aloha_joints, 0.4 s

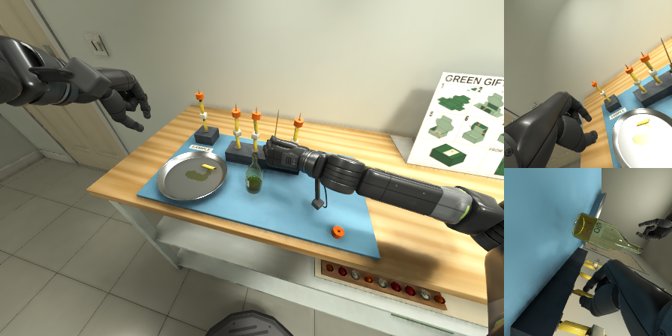R joints 79 61 -74 125 22 -32 -17, 568 -144 83, 95 -4 -31, 6 100 4, 1, tips 15 35 125, 16 57 126, 7 44 72, -10 40 64, -21 39 59. L joints 149 54 -114 119 77 -56 56, 521 172 225, 34 -6 -94, -90 27 -34, 10, tips 15 -29 125, 15 -64 126, 6 -44 74, -10 -40 66, -22 -39 59. Torso joints 182. Base. Head -8 35. Camera 162 -12 407, 71 -11 -70, -14 -99 2
[2.608, 0.943, -1.986, 2.074, 1.342, -0.975, 0.983, 0.10, 0.015, -0.029, 0.125, 0.015, -0.064, 0.126, 0.006, -0.044, 0.074, -0.010, -0.040, 0.066, -0.022, -0.039, 0.059, 1.378, 1.063, -1.297, 2.185, 0.387, -0.551, -0.290, 0.01, 0.015, 0.035, 0.125, 0.016, 0.057, 0.126, 0.007, 0.044, 0.072, -0.010, 0.040, 0.064, -0.021, 0.039, 0.059, 0.182, 0.000, 0.000, 0.000, -0.138, 0.611]

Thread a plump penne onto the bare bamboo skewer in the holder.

[2.608, 0.943, -1.986, 2.074, 1.342, -0.975, 0.983, 0.11, 0.015, -0.029, 0.124, 0.015, -0.064, 0.126, 0.006, -0.044, 0.074, -0.010, -0.040, 0.065, -0.021, -0.039, 0.059, 1.378, 1.066, -1.295, 2.193, 0.387, -0.557, -0.287, 0.00, 0.015, 0.036, 0.125, 0.016, 0.056, 0.126, 0.007, 0.044, 0.072, -0.010, 0.040, 0.064, -0.021, 0.039, 0.059, 0.182, 0.000, 0.000, 0.000, -0.138, 0.611]
